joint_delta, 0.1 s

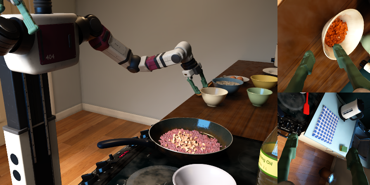R joints 46 133 129 -66 80 23, 298 -298 433, 63 -24 -74, 17 -89 43, 100. L joints 21 44 90 26 -89 -25, 498 518 87, 37 30 -88, 38 82 44, 40. Torso joints 834. Camera 885 -728 461, -48 82 -30, 86 51 0

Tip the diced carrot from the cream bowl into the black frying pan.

R502499501500502501500 L513475433475551473500
